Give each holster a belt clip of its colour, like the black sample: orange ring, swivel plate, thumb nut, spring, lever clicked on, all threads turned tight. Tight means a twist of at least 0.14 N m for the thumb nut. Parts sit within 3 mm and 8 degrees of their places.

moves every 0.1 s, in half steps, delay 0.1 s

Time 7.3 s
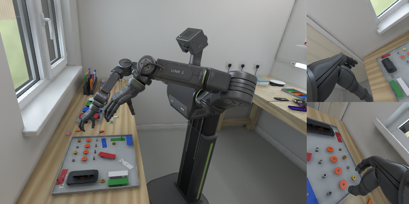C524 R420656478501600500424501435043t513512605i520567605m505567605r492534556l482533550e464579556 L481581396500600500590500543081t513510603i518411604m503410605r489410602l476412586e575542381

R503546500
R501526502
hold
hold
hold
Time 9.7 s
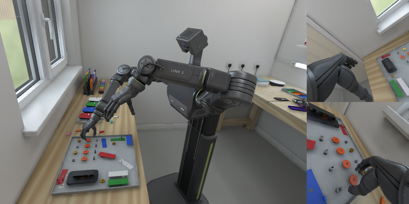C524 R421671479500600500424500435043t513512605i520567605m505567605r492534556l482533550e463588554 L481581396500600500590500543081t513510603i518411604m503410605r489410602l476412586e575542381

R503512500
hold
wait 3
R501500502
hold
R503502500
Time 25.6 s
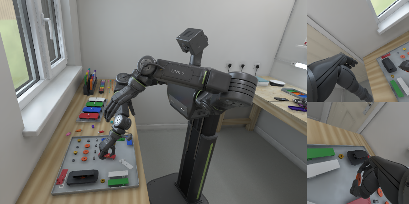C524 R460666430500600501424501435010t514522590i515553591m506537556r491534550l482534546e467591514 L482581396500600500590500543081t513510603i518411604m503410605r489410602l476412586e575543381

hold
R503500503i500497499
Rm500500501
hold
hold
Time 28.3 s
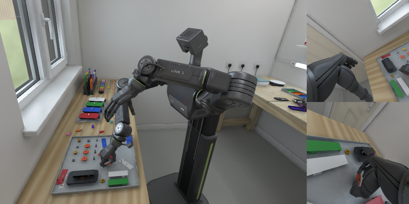C524 R460677429500600500424500435010t514522591i515553591m506537557r491534551l482534546e469598512 L482581396500600500590500543081t513510603i518411604m503410605r489410602l476412586e575543381

R501514504
R500512503
R500510503
R501508502
hold
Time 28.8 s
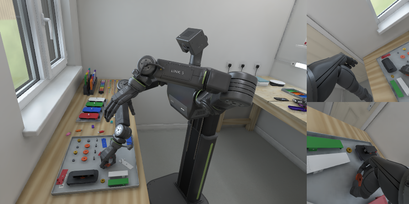C524 R460679429500600500424500435010t514522591i515553591m506537557r491534551l482534546e470600511 L482581396500600500590500543081t513510603i518411604m503410605r489410602l476412586e575543381

R501504502t500502499i500498499
Rt500501500i500499500
Rt500499500i500504500m500500501r500500501l500500501
Rt500493501i499510501m500500503r500500502l500499502
Rt499490501i498512500m500500504r500499502l500499502
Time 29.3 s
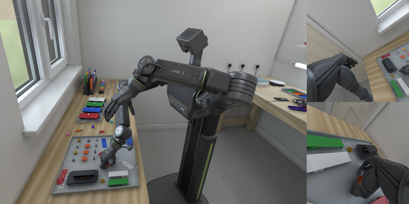C524 R460680429500600500424500435011t514522590i515554591m506537558r491534551l482534546e470601511 L482581396500600500590500543081t513510603i518411604m503410605r489410602l476412586e575543381

Rt499494500i498509500r500499502l501499502
Rm499500502r500500502l501499502
Rr500500502l500500501
Rm500500501l500500501
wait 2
R503486503
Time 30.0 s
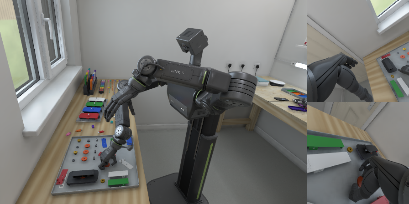C524 R460680429500600500424500435024t513514591i513565591m505537562r492533555l482533550e470601511 L482581396500600500590500543081t513510603i518411604m503410605r489410602l476412586e575543381

R503474503
R501460504
R500454503
R500450503
R501452502
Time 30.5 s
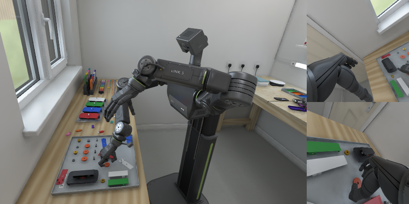C524 R460674429500600500424500435024t513514591i513565591m505537562r492533555l482533550e469597512 L482581396500600500590500543081t513510603i518411604m503410605r489410602l476412586e575543381

R501464502
hold
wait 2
R500498503
hold
Rt501499501i500501502m500500501
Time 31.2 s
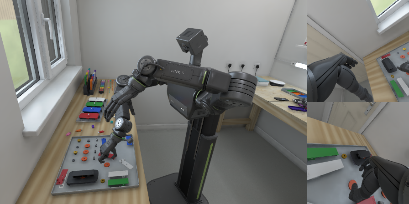C524 R460669429500600500424500435024t513514591i513565591m505537562r492533555l482533550e468593513 L482581396500600500590500543081t513510603i518411604m503410605r489410602l476412586e575543381

Rt501496507i500506509m499501510
Rt501488512i502515513m499509527
Rt500480511i505520510m499533539
Rt501480505m501550530
Rt499488501i502507500m501536515
Rt499495499i503502499m501523501
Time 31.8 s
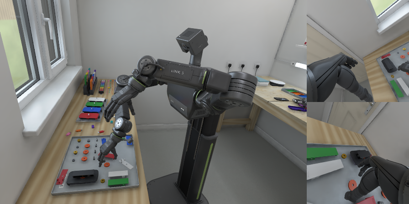C524 R460669429500600500424500435069t514495604i517587605m504567604r492533555l482533550e468593513 L482581396500600500590500543081t513510603i518411604m503410605r489410602l476412586e575543381

hold
hold
R501496504t499501501i501501500m500500499
R500484506t500511501i500496500m500493500
R493468511t500516501i500490500m500488500
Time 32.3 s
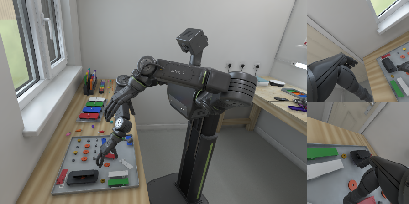C524 R460669429500600500424500435080t513490603i520586605m505589605r492533555l482533550e468593513 L482581396500600500590500543081t513510603i518411604m503410605r489410602l476412586e575543381

R475450526t500514501i500490500m500487501
R454436547t500512500i500490499m500487500
R429436568t500506500i500491500m500490500
R411446587t500504500i500496500m500495500
R399466597m500499500
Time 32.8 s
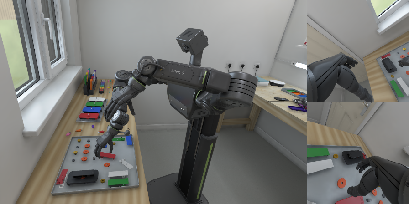C524 R454660435500600500424500435048t513510605i520571605m505570605r492533555l482533550e465587521 L482581396500600500590500543081t513510603i518411604m503410605r489410602l476412586e575543381

R395484602t500506500i500498500m500498500r500501499l500500499
R394504604t500500499i500499500m500499500r500500501l500500501
R397522601t500504500i500497500m500496500r500500499l500500499
R408540589500498500500t500498500i500499500m500499500r500500501l500500501
R426552574
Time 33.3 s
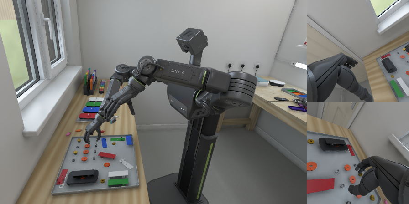C524 R433657455500600500424500435042t513513604i520568605m505567605r492534555l482533550e462583540 L482581396500600500590500543081t513510603i518411604m503410605r489410602l476412586e575543381

R452552549m500501500
R475542526m500501500
R490526513
R498510504
hold
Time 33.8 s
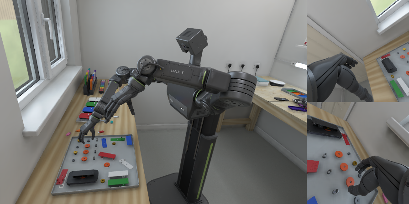C524 R423666465500600500425500434043t513512604i520567606m505567605r492534556l482533550e462588544 L481581396500600500590500543081t513510603i518411604m503410605r489410602l476412586e575543381

hold
hold
hold
R503500500
hold
R503498500
R503498500
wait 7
R498508504
R497518505
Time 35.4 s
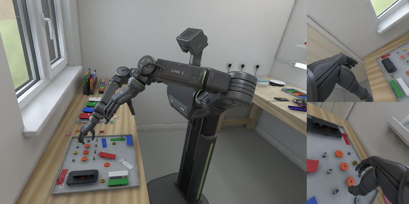C524 R423667465500600500425500434043t513512604i520567606m505567605r492534556l482533550e462589544 L481581396500600500590500543081t513510603i518411604m503410605r489410602l476412586e575543381

R497530505
R497536503
R500538503
R501532502
R501524502
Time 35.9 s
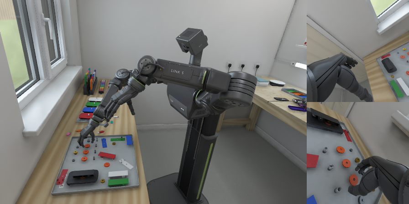C524 R422673465500600500425500434043t513512604i520567606m505567605r492534556l482533550e463592543 L481581396500600500590500543081t513510603i518411604m503410605r489410602l476412586e575543381

R501514502
hold
hold
hold
Rt500505500i500495500m500495500
hold
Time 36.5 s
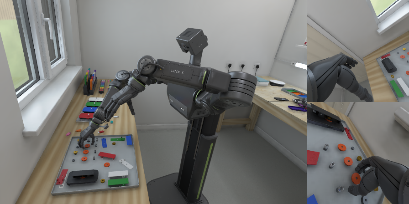C524 R422676465500600500425500434043t513512604i520567606m505567605r492534556l482533550e463594542 L481581396500600500590500543081t513510603i518411604m503410605r489410602l476412586e575543381

Rt500505500i500495500m500495500
Rt500504500i500494500m500495500
Rt500504500i500494500m500495500
Rt500504500i500494500m500495500
Rt500504500i500494500m500497500
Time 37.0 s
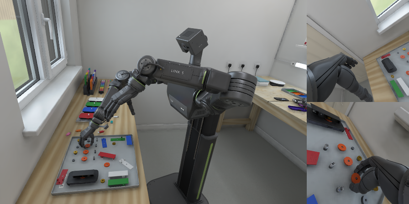C524 R422676465500600500425500434027t513519604i520558606m505559605r492534556l482533550e463594542 L481581396500600500590500543081t513510603i518411604m503410605r489410602l476412586e575543381

Rt500504500i500494500m500500499
Rt500502500i500499500
Rt500504499i499497499m500496499r500500499l501500499
Rt501508498i499495498m500493499r500500498l501500498
Ri499494498m500494499r500500497
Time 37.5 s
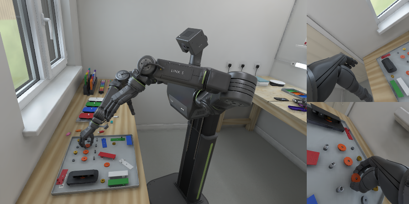C524 R422676465500600500425500434022t513521605i520555606m505558605r492534555l482533550e463594542 L481581396500600500590500543081t513510603i518411604m503410605r489410602l476412586e575543381

R503496503l501500498e498494491
R503492503r500500498l501500498
R503482503t501508498r500500498
R503470500r500500498l500500498
R503452500t500509498r500500498l500500498
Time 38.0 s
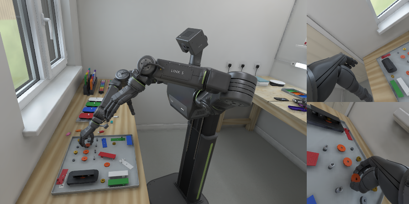C524 R422674465500600500425500434021t513521604i520554605m505557605r492534552l483533547e463593542 L481581396500600500590500543081t513510603i518411604m503410605r489410602l476412586e575543381

R503434500r500500498l500500498
R501422502r500500498l500500498
R501420502t501510498m500495498r500501498l500501498
R501436502
R501460502r500501499
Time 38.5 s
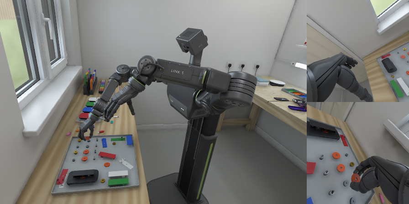C524 R422661465500600500425500434021t513521604i520554605m505557605r492534549l482533544e462585545 L481581396500600500590500543081t513510603i518411604m503410605r489410602l476412586e575543381

Rl500501499
hold
Rt501511497i499495498r499501499
Rm500494498l500501500
R502496506t501512497
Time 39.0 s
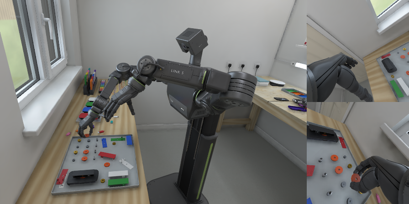C524 R422658465500600500425500434021t513522604i520554605m505557605r492535547l482535543e462583546 L481581396500600500590500543081t513510603i518411604m503410605r489410602l476412586e575543381

R497490524500504500500r500501499
R488484550500508500500
R474482590500512500500
R465484622500516500500
R460488642500518500500
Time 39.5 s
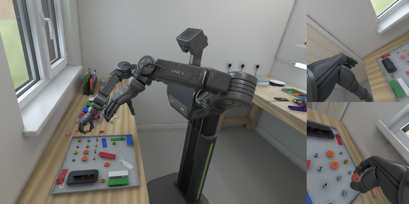C524 R419655474500600500422500438021t513522604i520554605m506557605r491536547l482535543e463581552 L481581396500600500590500543081t513510603i518411604m503410605r489410602l476412586e575543381

R457492650500520500500e527492596
R457496650502520499500e531494592
R457498650502520499500e533494582
R457498650500520500500
R457500650501520502500
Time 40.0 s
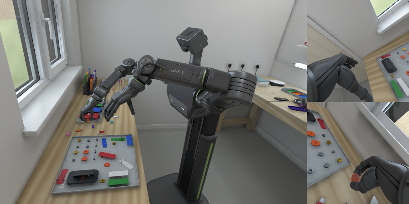C524 R410654505500600500414500449021t513522604i520554605m506557605r491536547l482535543e469580572 L481581396500600500590500543081t513510603i518411604m503410605r489410602l476412586e575542381

R457502650501520502500
R457508650503520500500
R459516643502518499500
R463524629500516500500
R472528597500512500500
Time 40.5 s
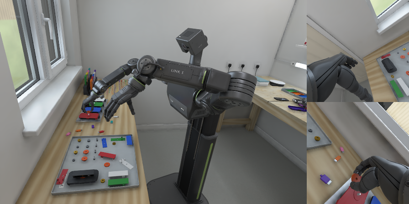C524 R402656535501600500408501461021t513522604i520554605m506557605r491536547l482535543e477582586 L481581396500600500590500543081t513510603i518411604m503410605r489410602l476412586e575543381

R484528564501508502500
R493520532
R498510513
hold
hold
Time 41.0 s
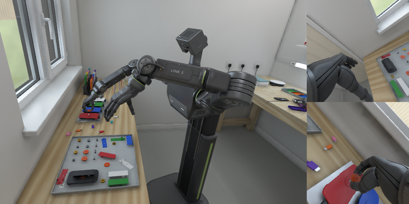C524 R398661546500600500406500465021t513522604i520554605m506557605r491536547l482535543e478584588 L481581396500600500590500543081t513510603i518411604m503410605r489410602l476412586e575543381

hold
hold
hold
R503496497
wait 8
Rt500512497i500496499m499494498
R503502500e491496492
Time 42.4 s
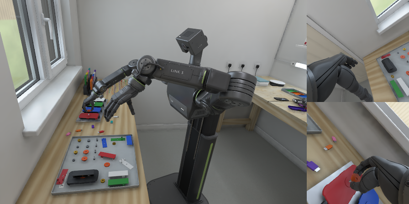C524 R398661546500600500406500465021t513522604i520554605m506557605r491536547l482535543e478584588 L481581396500600500590500543081t513510603i518411604m503410605r489410602l476412586e575543381

R502508499498502501500
R500512500
R500514500
R500512500500500500500
R502512499
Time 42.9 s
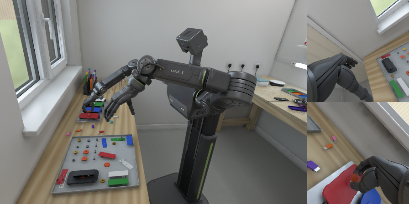C524 R398663546500600500406500466021t513522604i520554605m505557605r491536547l482535543e478584587 L481581396500600500590500543081t513510603i518411604m503410605r489410602l476412586e575543381

R503512500
R503512500
R503512500
hold
R502506499
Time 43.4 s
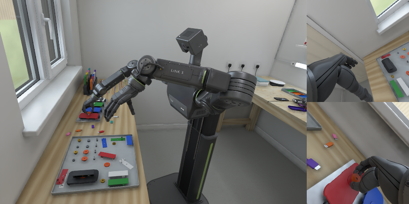C524 R398666546500600500406500466021t513522604i520554605m505557605r491536547l482535543e477585586 L481581396500600500590500543081t513510603i518411604m503410605r489410602l476412586e575543381

R502504499
hold
hold
R503500500
hold
R503502500
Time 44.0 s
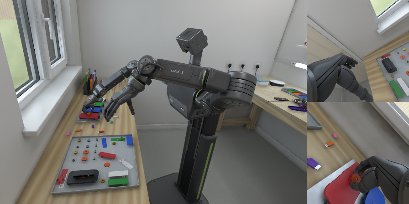C524 R398667546500600500406500466021t513522604i520554605m505557605r491536547l482535543e476585585 L481581396500600500590500543081t513510603i518411604m503410605r489410602l476412586e575543381

R503504500
R503506500
R503508500t500511497m500495498
R504506499t500505499i500498500m500498499
Rt500499500i500501500m500501500
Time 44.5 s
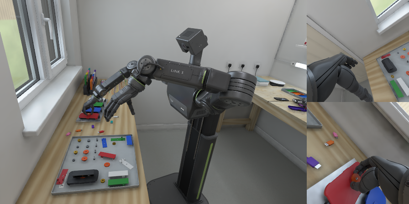C524 R398668546500600500406500466021t513522604i520554605m505557605r491536547l482535543e476586585 L481581396500600500590500543081t513510603i518411604m503410605r489410602l476412586e575543381

hold
Rt500498500i500502500m500501500
Rt500498500i500502500m500502500
Rt500496500i500504500m500504500
Rt500494500i500508500m500506500r500499503l501498502
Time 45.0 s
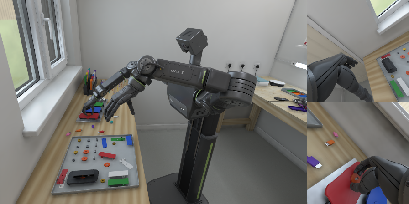C524 R398669546500600500406500466026t512519604i520557605m505560605r491536547l482535543e476586585 L481581396500600500590500543081t513510603i518411604m503410605r489410602l476412586e575543381

Ri500508500l500499502
Rr500498506l500498505
Rr500500504l500499503
Rt500499500r500500503
Rr500500502l501500501
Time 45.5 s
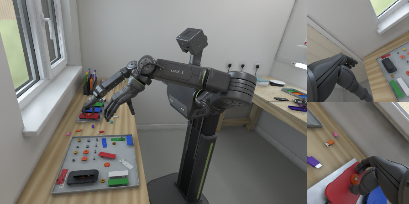C524 R398669546500600500406500466039t512514604i520565605m505565605r492534553l482533547e476586585 L481581396500600500590500543081t513510603i518411604m503410605r489410602l476412586e575543381

hold
Rr500500502l500500501
Rl500500501
Rr500500501l500500501
Rl500500501
Rl500500501
L503496500
L503486500
L512478495
L537474484
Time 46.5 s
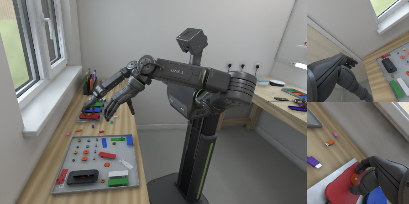C524 R398669546500600500406500466039t512513604i520565605m505565605r492534555l482533550e476586585 L481581396500600500590500543081t513510603i518411604m503410605r489410602l476412586e575543381

R503498500 L564482474
L579508467
L579536467e571544476
L563562472
L543574482
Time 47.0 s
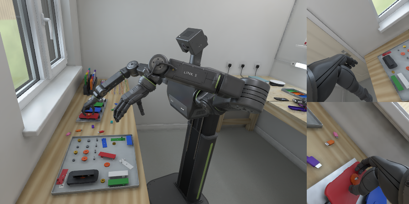C524 R398669546500600500406500466039t512513604i520565605m505565605r492534555l482533550e476586585 L492580391500600500590500543081t513510603i518411604m503410605r489410602l476412586e585548377

L528578489
L519580494
L516580497
L513580497
L512574498
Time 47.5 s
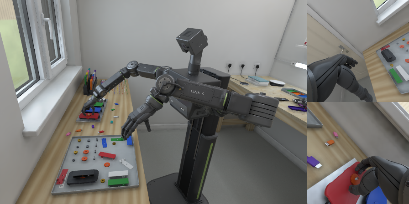C524 R398669546500600500406500466039t512513604i520565605m505565605r492534555l482533550e476586585 L498596389500600500590500543081t513510603i518411604m503410605r489410602l476412586e592557374

L509568498
L506554500e499532490
L503540500e496524493
L503522500e496516495
Le497510497
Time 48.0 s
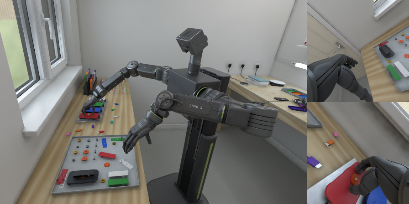C524 R398669546500600500406500466039t512513604i520565605m505565605r492534555l482533550e476586585 L499609388500600500590500543081t513510603i518411604m503410605r489410602l476412586e592564372

hold
hold
hold
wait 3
L504498499
hold
